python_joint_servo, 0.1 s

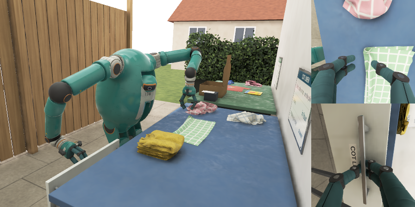R joints 4 79 -113 95 94 98 -16, 75 -506 741, 93 0 -36, 36 1 93, 0, tips 0 -5 144, 12 0 145, -12 1 144. L joints 101 66 -99 130 -93 67 83, 345 173 904, 1 1 -100, 100 -1 1, 36, tips 0 27 145, 12 -26 147, -12 -26 146. Torso joints 477. Base. Camera 761 -1164 1290, -43 87 -26, 89 45 4
right.servo_j([0.070, 1.374, -1.965, 1.658, 1.632, 1.716, -0.275])
right.gripper.move(0.000)
right.move_thumb(0.000, -0.005, 0.144)
right.move_index(0.012, 0.000, 0.145)
right.move_middle(-0.012, 0.001, 0.144)
left.servo_j([1.769, 1.154, -1.729, 2.265, -1.619, 1.174, 1.447])
left.gripper.move(0.036)
left.move_thumb(0.000, 0.027, 0.145)
left.move_index(0.012, -0.026, 0.147)
left.move_middle(-0.012, -0.026, 0.146)
torso.move(0.477)
base.move(0.000, 0.000, 0.000)

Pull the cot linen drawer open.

right.servo_j([0.050, 1.370, -1.974, 1.656, 1.625, 1.730, -0.277])
right.move_thumb(0.000, 0.013, 0.132)
right.move_index(0.012, -0.014, 0.137)
right.move_middle(-0.012, -0.012, 0.138)
left.servo_j([1.771, 1.158, -1.729, 2.272, -1.621, 1.174, 1.451])
left.move_thumb(0.000, 0.028, 0.145)
left.move_index(0.012, -0.027, 0.146)
left.move_middle(-0.012, -0.027, 0.146)
